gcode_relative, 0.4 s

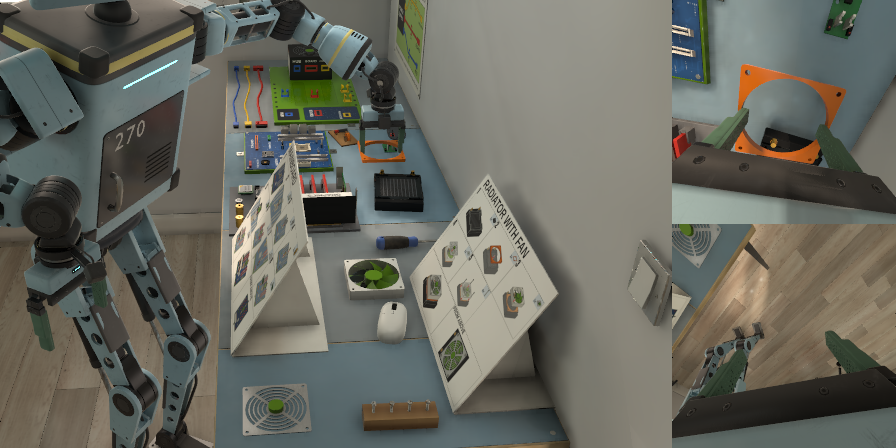R 302 -465 246, -1 0 -100, -1 -100 0, 110. L 367 653 77, 2 1 -100, 86 51 2, 94. Base. Camera 1071 -1150 1021, -36 77 -53, 90 43 2

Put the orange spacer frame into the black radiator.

T1 G91 G1 X-31.8 Y-50.1 Z46.4 A-0.4 B-0.4 C0.0 S110.0
T2 G91 G1 X63.9 Y-67.6 Z18.4 A0.1 B-0.1 C-3.9 S97.0
